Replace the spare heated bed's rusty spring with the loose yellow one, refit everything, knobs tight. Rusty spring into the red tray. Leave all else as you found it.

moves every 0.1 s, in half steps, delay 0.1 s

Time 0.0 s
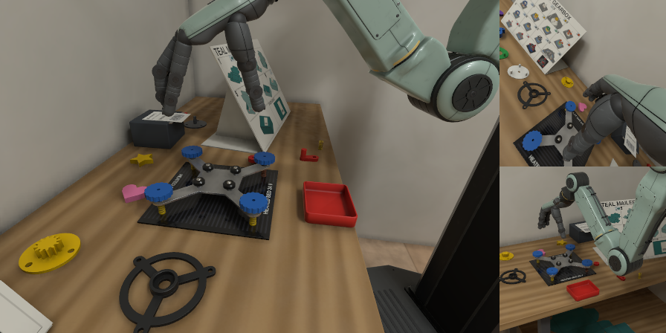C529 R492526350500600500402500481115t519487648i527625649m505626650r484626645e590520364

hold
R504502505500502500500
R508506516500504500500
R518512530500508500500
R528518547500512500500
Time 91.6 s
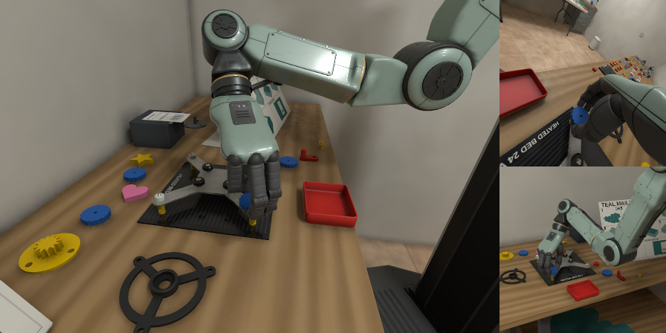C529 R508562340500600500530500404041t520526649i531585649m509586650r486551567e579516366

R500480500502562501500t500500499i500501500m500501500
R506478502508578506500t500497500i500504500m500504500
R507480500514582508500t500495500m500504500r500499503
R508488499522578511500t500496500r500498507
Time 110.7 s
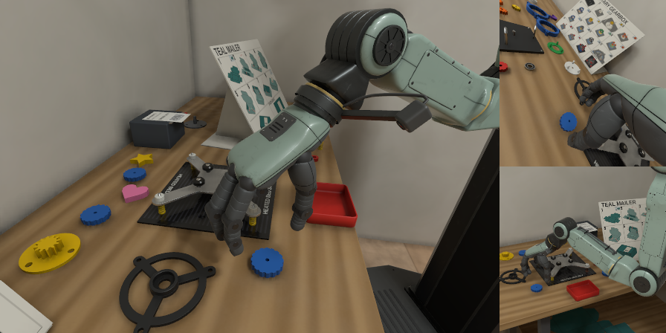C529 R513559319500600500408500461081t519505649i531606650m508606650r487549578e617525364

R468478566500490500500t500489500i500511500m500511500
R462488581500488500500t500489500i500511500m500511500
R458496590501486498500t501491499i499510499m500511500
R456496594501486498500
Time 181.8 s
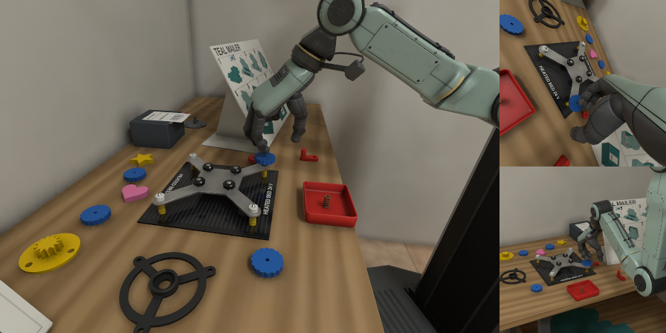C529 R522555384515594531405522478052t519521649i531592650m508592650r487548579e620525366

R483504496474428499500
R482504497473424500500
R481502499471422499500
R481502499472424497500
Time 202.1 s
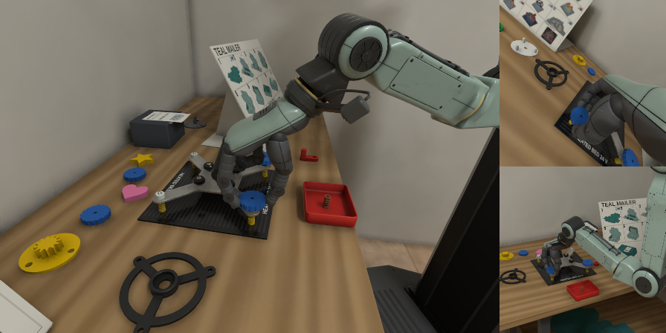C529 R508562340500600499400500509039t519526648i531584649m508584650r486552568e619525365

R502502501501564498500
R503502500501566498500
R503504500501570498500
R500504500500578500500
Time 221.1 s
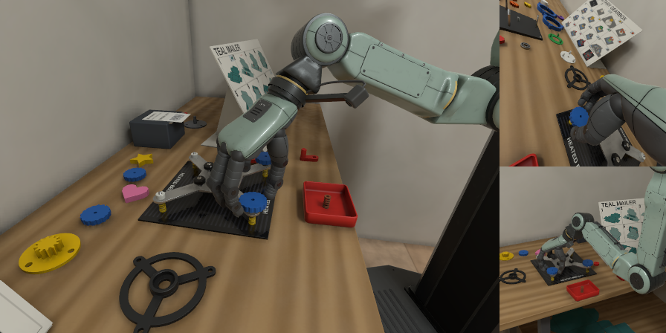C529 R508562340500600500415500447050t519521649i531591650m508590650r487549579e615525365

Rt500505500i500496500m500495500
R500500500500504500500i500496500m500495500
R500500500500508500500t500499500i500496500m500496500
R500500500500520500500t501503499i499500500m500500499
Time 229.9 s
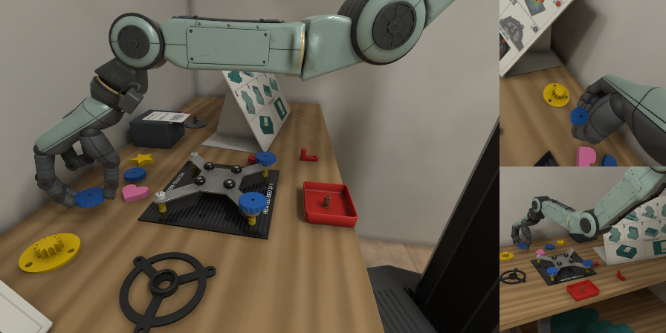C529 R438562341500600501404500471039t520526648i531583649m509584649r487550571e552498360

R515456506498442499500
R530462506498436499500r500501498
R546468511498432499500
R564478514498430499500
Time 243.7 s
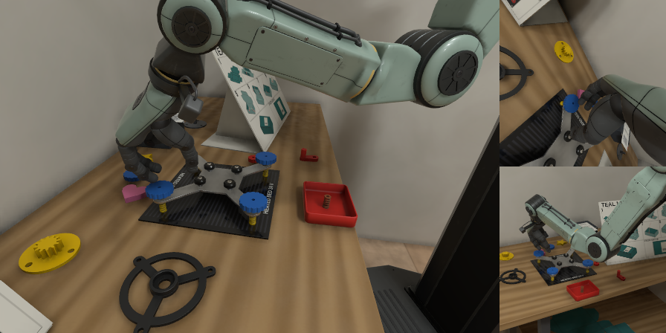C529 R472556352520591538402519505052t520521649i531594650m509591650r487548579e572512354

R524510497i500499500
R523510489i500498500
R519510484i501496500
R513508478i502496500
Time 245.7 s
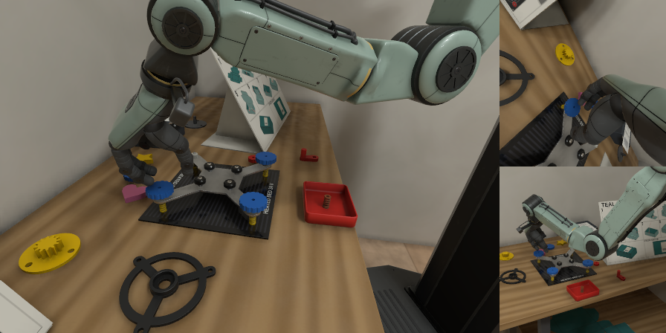C529 R470556350520590538402520505051t520521649i532592650m509591650r487548579e570511353

R522508511
R524510505i500502500
R523508502i500499500
R516498499
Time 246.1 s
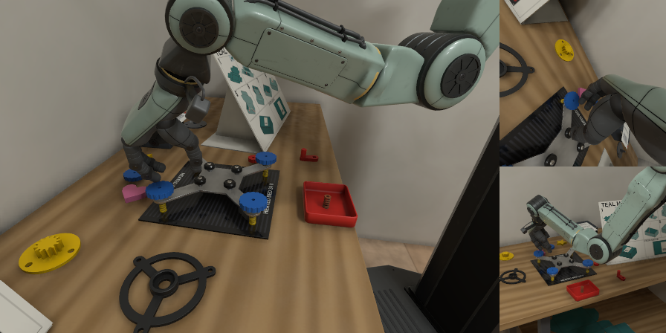C529 R474556352520591538402519505054t520521649i530597650m509591650r487548579e574513354

R507488497499496494500i501496500
R496488495491474496500i500496500
R492496494483450496500i500496500
R491502496479436495500
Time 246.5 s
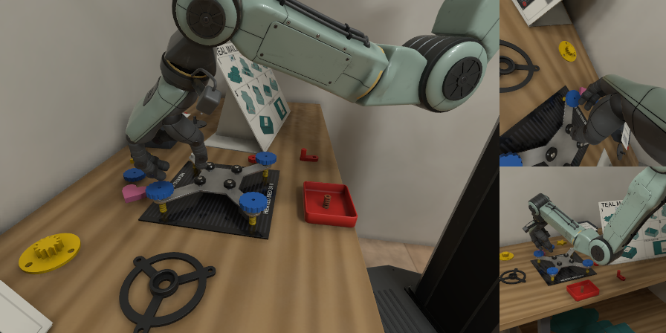C529 R475554352520591537402521501053t520521649i531594650m509591650r487548579e575514355

R488502496476430495500
R483502496475428494500
R483502496475430494500
R485502497475430494500
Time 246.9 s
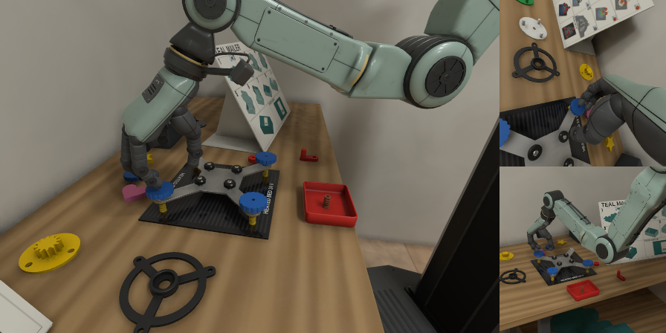C529 R472555350506596528419521445051t520521649i531591650m509591650r487548579e574513362

R485502497475430494500
R483502496476432495500
R485502497478438497500
R487502498481448496500
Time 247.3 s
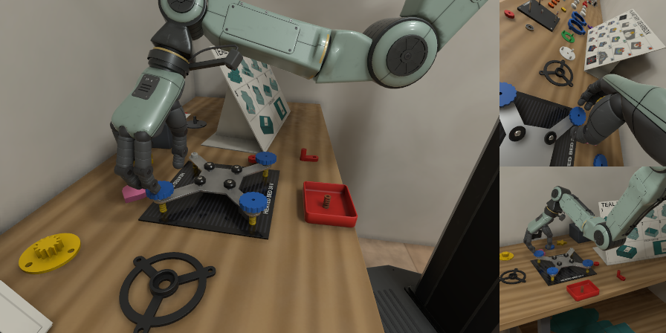C529 R469556348499599512459510409051t520521649i531591650m509591650r487548579e562506368

R488502499483456496500
R494500498491474496500
R498498499497490498500
hold
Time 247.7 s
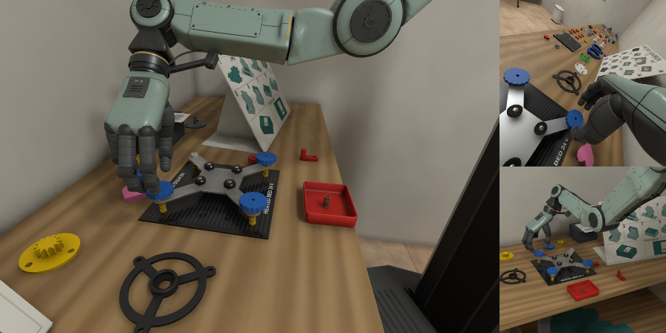C529 R466556347500600500490500400051t520521649i531591650m509591650r487548579e550496371

hold
hold
hold
R499506502
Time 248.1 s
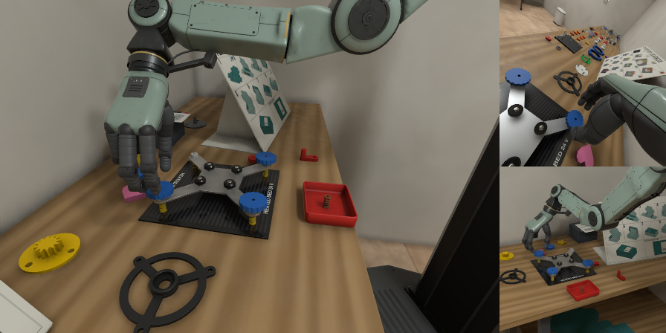C529 R466556347500600500492500400051t520521649i531591650m509591650r487548579e549496371

R500510500
R500516500
R500522500
R500524500
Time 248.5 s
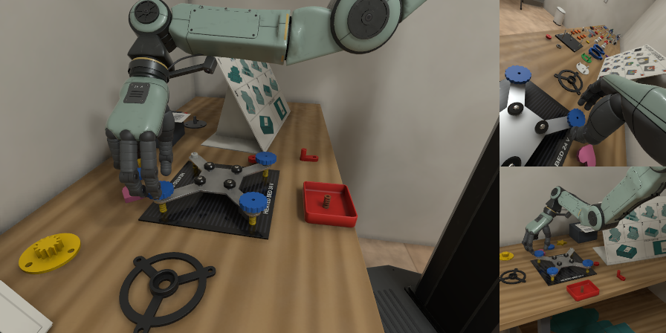C529 R466559347501600500491500400051t520521649i531591650m509591650r487548579e549496372

R500520500
R502510501
hold
R500500500
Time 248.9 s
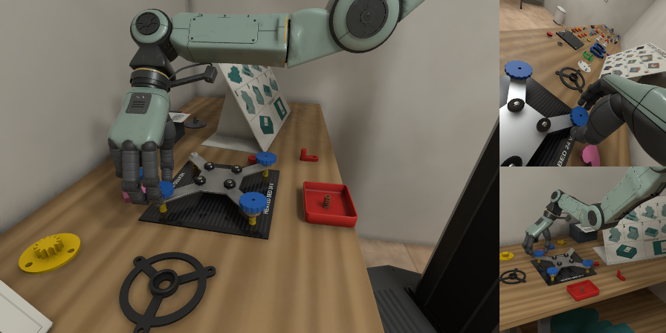C529 R466562347500600500491500400051t520521649i531591650m509591650r487548579e549495372

hold
Rt500501500i500497500m500498500
R500500500500502500500t500505500i500493500m500495500
hold
R500500500500506500500t500505500m500495500
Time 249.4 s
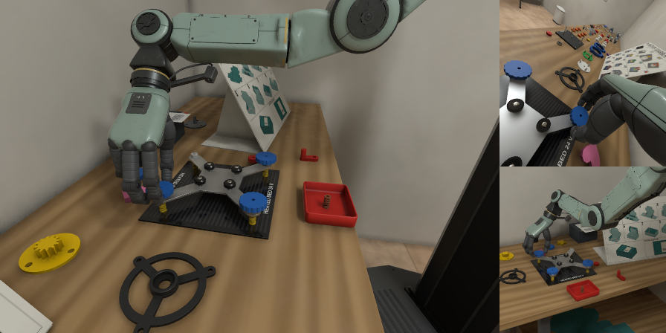C529 R466562347500600500491500400047t520522649i531588650m509589650r487548579e549495372

R500500500500512500500t500501500m500499500
R500502500500534500500t500507499i499494499m499497499r500500499
R500502500500556500500t501515497i499491498m499494498r500500496
R502500501500564500500t501519495i498489497m499492497
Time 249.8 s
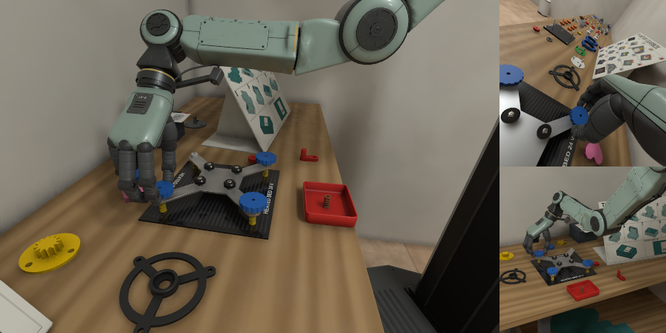C529 R466563347501600500472500404041t520526649i531585651m508586650r487548579e553499371

R500500500502568501500t501517496m500493498r500500496
R500500500500570503500t502517497i498488498m500492498r500500497
R500500500500568503500t502518496r500500497
R500500500500566500500r500501497
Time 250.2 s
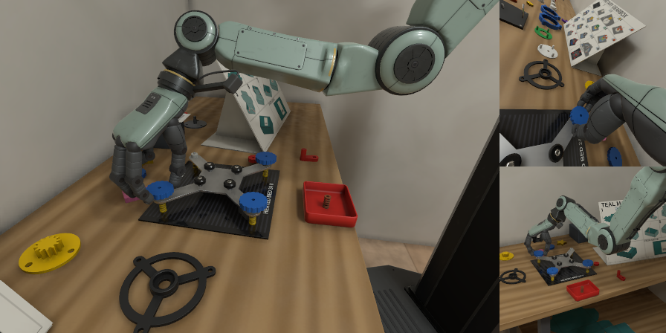C529 R466563347500600500428500431039t519527648i531585650m508584649r487548574e568511369

R500500500500564500500t501516496i499489497m500493498r500501497
R500500500500562500500t501513498i499491498m500495499r500501497
R500500500502560501500t501511498i499492498m500496499r500501497
R500500500502560501500t501510498m500497499
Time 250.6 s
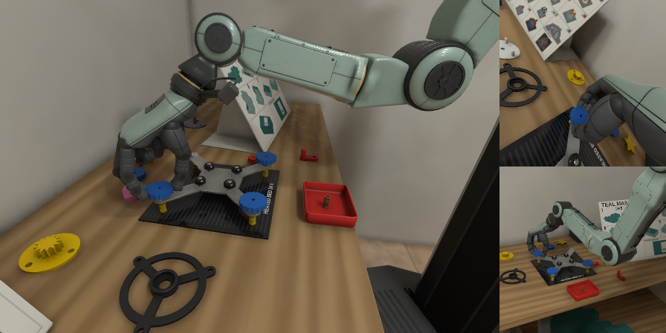C529 R466563347500600499406500467039t519526648i531584650m508584649r487549570e578516365

R500500500500560500500t501510499i499494499r500501498
R500500500500560500500t501509499r500502499
R500500500500560500500t501510498
R498500499501560498500t501510498
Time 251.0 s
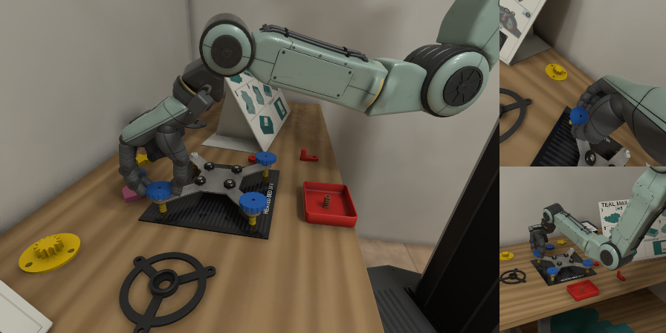C529 R466562347500600499402500518040t519525649i531584650m508584649r487551568e581517360

R498500499503560500500t501509499m500498500
R500500500502564501500t502511498
R500500500500568500500m500497499
R500500500501570498500t502510498
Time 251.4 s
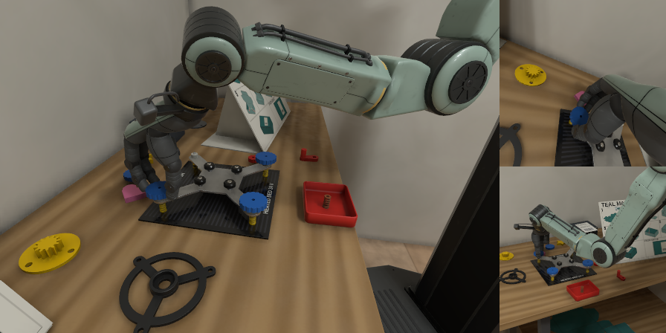C529 R466562347499600500417500556040t519525649i531584650m508584650r487552568e577515355

R498500499501574498500
R498500499501574498500
R500500500501570498500t503512498i499493498
R500500500498566499500t504513498m500496499
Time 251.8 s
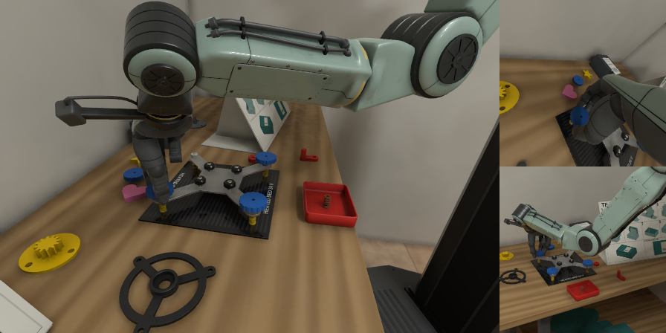C529 R466563347499600500465500594040t518525648i531584650m508584649r487552568e565507348

R499500502498562499500t504514498
R499498502500544497500t505515498i498492499m500495499
Rt505516497
Rt505515498
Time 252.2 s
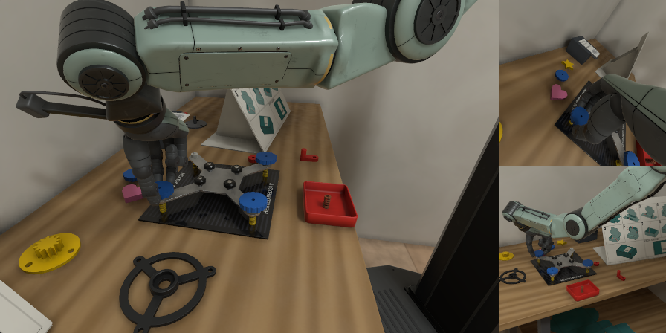C529 R466563347499600500500500600039t517526648i531584650m508584650r487552568e552495343

Rt505512498i499493498
Rt505509499i499494499m500497499
Rt502504499i500497499m500499499
R500500500t499500500i500501500m500501500
R500500500500498500500
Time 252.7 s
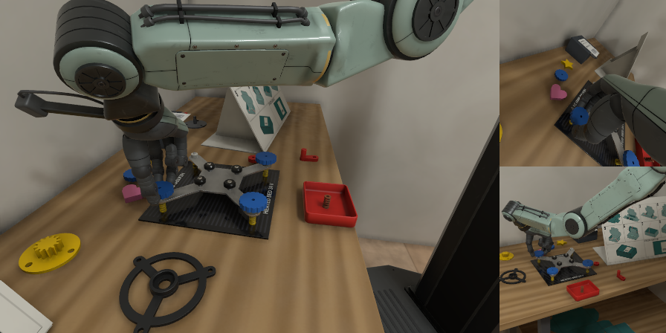C529 R466562347500600500501500600040t518525649i531584650m508585650r487552568e551495343

R500500500500492500500t500499500i500501500m500501500
R500500500500474500500i500501500m500501500
R500500500500452500500t501499500i500502500m500502500
R503500500500440500500t501496500i500506500m500505500r500499502
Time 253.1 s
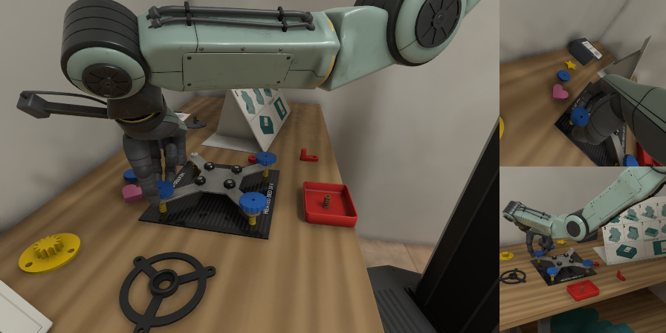C529 R466562347500600500496500600043t517523649i531585650m508586650r487552568e554497344

R502500501500434500500r500498506
R500500500499430502500t501498500m500503500r500499506
R500502500499426502500t501501500r500499507
R502502501499428502500r500499506
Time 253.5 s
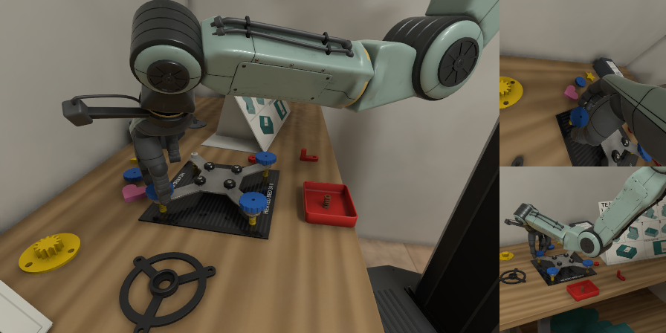C529 R466562347500600500446500584052t518520649i531591650m508591650r487550573e568509350

R502500501499432502500t501501500r500498505
R500500500500434500500
R500502500500436500500
R500502500497438500500r500500501
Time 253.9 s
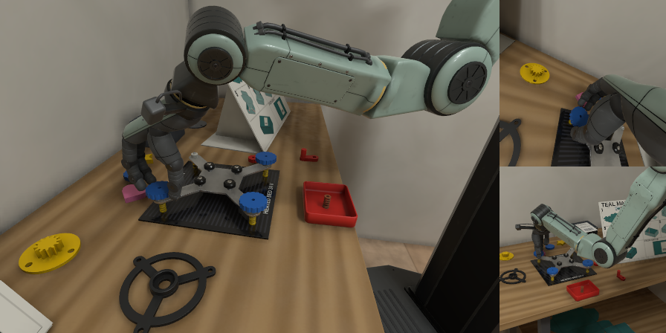C529 R466562347500600501410500544051t519521649i531591650m508591650r487549579e578515356

R500500500497440500500i500499499
R500500500499440502500
R500500500499440502500
R500502500498440499500
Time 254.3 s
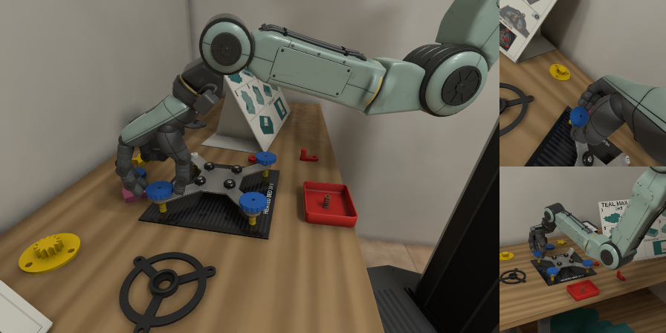C529 R466562347500600501400500499050t519521649i531590650m508591650r487549580e581517361

R500500500498440499500
R500500500498438499500
R500502500498438499500
R499500502498436499500
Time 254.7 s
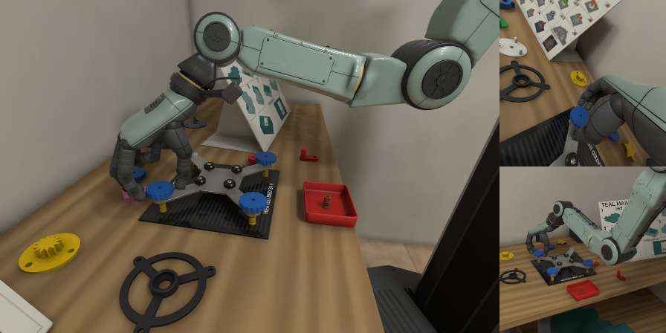C529 R466562347499600501411500454050t519521649i531590649m508591650r487549580e577515366

R500500500498434499500
R500500500498432499500
R499500502500430497500
R500498500500432497500
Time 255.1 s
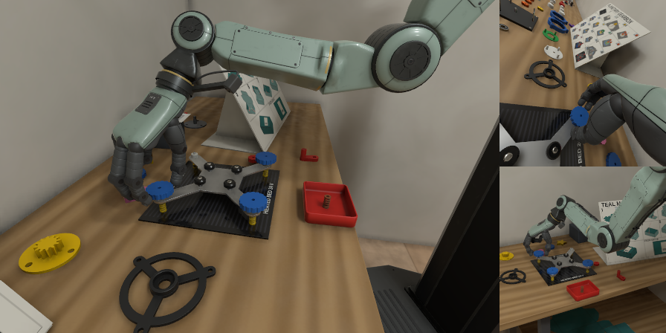C529 R466563347499600500445500417050t519521649i531590649m508591650r487549580e565509370

R500498500498434499500
R500498500500456500500
hold
R503500500501498498500
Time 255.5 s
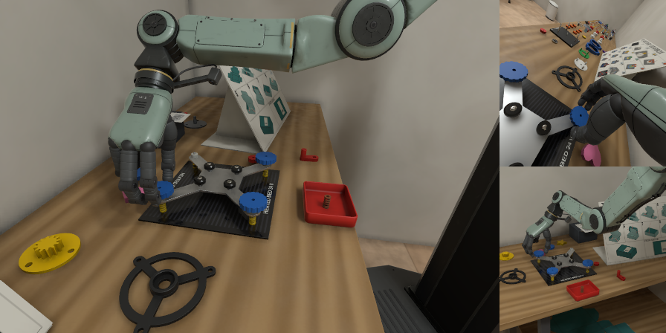C529 R466563347500600500485499401050t519521649i531590649m508591650r487549580e551497372

hold
R500500500t500501500m500499500
Rt500505500i500497500m500496500
Ri500496500m500495500
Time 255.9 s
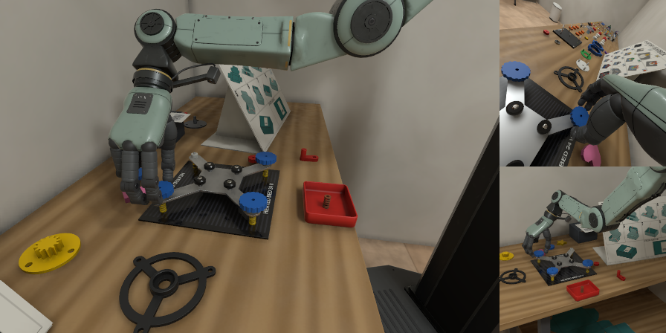C529 R466562347500600500487500401050t519521649i531590649m508591650r487549580e550497371

R500500500500504500500t500505500m500495500
R500500500500510500500t500499500i500496500
R500500500500530500500t501505499i499499500m500498499r500500499
R500500500500554500500t501513497i499496499m500495498r500500496
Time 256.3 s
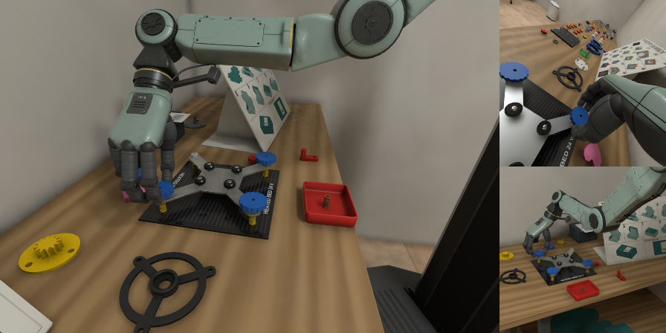C529 R466562347500600500484500401043t519525649i531586650m508586650r487549580e551498371

R502500501500566500500t502520496i499493499m500492498
R501500498499568502500m500493498r500500496
R501500498500568503500t504518497i499491499m500491498r500500497
R498500499502568501500m500490497r500500497
